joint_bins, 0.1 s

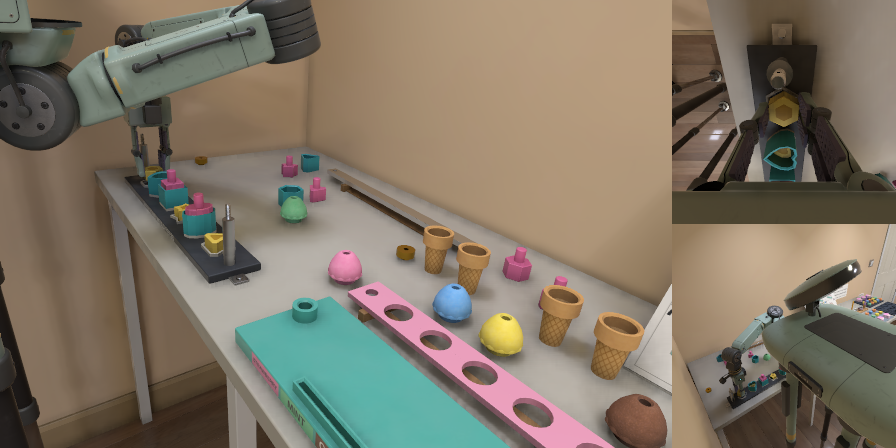R joints 23 108 -84 139 -73 80 26, 424 235 53, -1 0 -100, 100 0 -1, 35. Torso joints 618. Base. Camera 176 -767 370, 55 73 -41, 82 -57 6

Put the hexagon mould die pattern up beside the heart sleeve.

127 127 125 128 126 127 129 0 128 128 128 128
